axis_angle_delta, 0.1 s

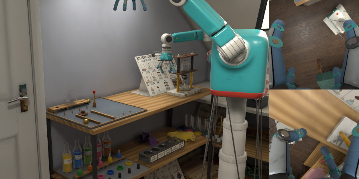R 469 -410 1051, 0 2 -100, -64 -77 -2, 42, tips 0 -28 123, 96 0 109, 0 28 123, -90 0 114. L 503 240 1467, 0 0 -100, 0 -100 0, 126, tips 0 73 123, 73 0 123, 0 -73 123, -73 0 123. Base. Camera -40 1854 1493, 30 -92 -24, -95 -31 0

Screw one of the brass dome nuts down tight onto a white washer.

right position: 0.0 0.1 0.0; gripper: 4.2; thumb: 0.0 0.0 0.0; index: 0.0 0.0 0.1; middle: 0.0 0.0 0.0; ring: -0.4 0.0 -0.4
left position: 0.0 0.0 0.0; rotation: -0.05 1.00 -0.03 0.1; middle: 0.0 0.0 0.0
base: 0.5 -0.1 1.4
